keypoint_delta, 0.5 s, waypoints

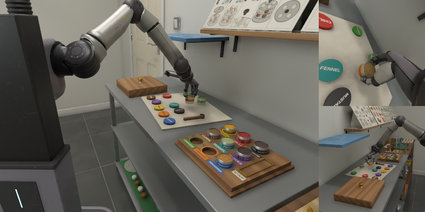R 156 348 971, 0 100 0, 71 0 70, 39, tips 13 13 104, 20 65 105, 5 65 105, -8 34 50. Base. Camera 416, 0 38 92, 100 0 0

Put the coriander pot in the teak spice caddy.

R503480363507501516495501486t501512498i499493499m500496499r500501498 B500500500
